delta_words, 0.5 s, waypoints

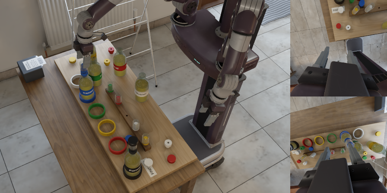R -248 1131 1144, -15 99 -8, -50 0 87, 60. L 294 1142 844, -20 98 -3, -17 -1 99, 60. Base. Camera 1478, 3 77 64, 100 -4 0

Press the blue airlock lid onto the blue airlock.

R right 73 down 126 near 138 ccw 7 L near 1 B500500500
